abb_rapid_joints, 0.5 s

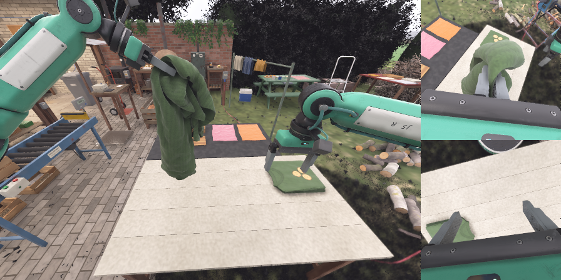R joints 110 60 -91 125 -69 96 -112, 435 -251 534, -5 5 -100, 4 100 5, 107. L joints 100 41 -61 92 112 -72 -11, 625 99 776, 29 -77 -58, -94 -35 0, 7. Torso joints 854. Base. Head -2 36. Camera 143 -4 861, 81 -3 -59, -4 -100 0
T_ROB_R: MoveAbsJ [110.4,60.4,-91.4,125.1,-68.6,95.8,-111.6], vmax, fine, tool0;
T_ROB_R: g_MoveTo 107.0;
T_ROB_L: MoveAbsJ [100.4,40.6,-60.7,91.5,112.0,-71.6,-11.2], vmax, fine, tool0;
T_ROB_L: g_MoveTo 7.0;
Set_torso [854.1];
Set_base [0.0,0.0,0.0];
Set_head [-2.3,36.1];

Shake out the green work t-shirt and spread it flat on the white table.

T_ROB_R: MoveAbsJ [101.7,60.0,-91.9,118.3,-61.7,86.3,-110.4], vmax, fine, tool0;
T_ROB_R: g_MoveTo 101.0;
T_ROB_L: MoveAbsJ [100.5,40.6,-60.7,91.6,111.9,-71.5,-11.1], vmax, fine, tool0;
T_ROB_L: g_MoveTo 6.0;
Set_base [-0.1,-0.1,0.0];
